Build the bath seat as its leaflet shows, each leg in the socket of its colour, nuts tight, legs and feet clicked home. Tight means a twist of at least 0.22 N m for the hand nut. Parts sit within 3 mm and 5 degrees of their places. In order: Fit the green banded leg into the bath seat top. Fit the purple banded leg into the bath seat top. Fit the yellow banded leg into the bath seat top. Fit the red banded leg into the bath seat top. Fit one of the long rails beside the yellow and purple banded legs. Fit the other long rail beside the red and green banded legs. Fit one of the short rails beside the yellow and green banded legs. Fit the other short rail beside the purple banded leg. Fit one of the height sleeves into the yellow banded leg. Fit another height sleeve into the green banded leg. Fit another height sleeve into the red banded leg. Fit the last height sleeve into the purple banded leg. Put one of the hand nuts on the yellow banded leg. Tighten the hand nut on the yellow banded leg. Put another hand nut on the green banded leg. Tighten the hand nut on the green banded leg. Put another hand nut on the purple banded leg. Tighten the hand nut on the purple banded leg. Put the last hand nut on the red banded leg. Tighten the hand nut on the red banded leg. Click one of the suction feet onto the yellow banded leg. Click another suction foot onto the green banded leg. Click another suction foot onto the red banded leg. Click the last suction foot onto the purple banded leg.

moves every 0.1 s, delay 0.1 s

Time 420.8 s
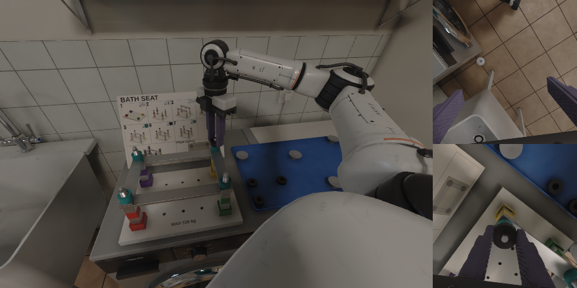C537 R501585366500600500547500412034e571532342 L401561243499600500473500404128e391515172 E454537

R500501500500548500500
R500501500500530500500
hold
R500501500500502500500
hold
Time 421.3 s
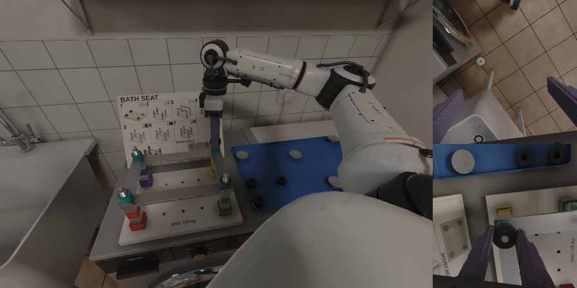C537 R501585366500600500492500400034e571531342 L401561243500600500473500404128e391515172 E454537

hold
R500501500500499500510
hold
hold
hold
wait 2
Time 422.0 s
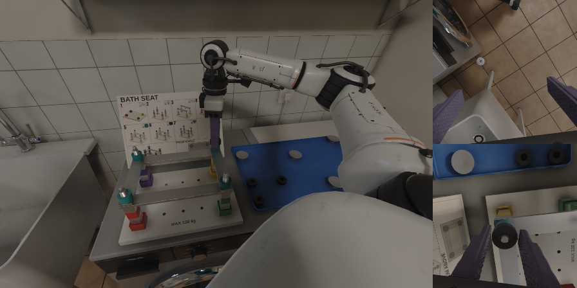C537 R501586366500600500492500400044e571531342 L401561243499600500473500404128e391515172 E454537

R500499500500497500500
R500499500500479500500
R500500500500459500500
R500500500500449500500
R500500500500448500500
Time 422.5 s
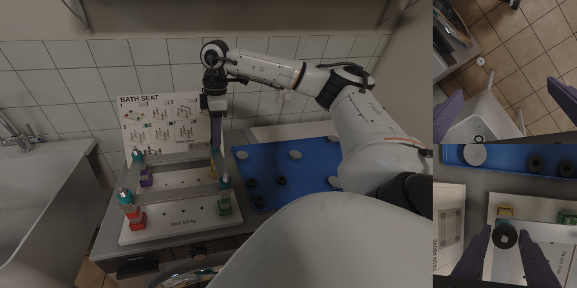C537 R501586366500600500533500406044e571532342 L401561243499600500473500404128e391515172 E454537

R500500500500448500500e500499500
R500500500500448500500
R500500500500448500500
R500500500500449500500
R500500500500449500500
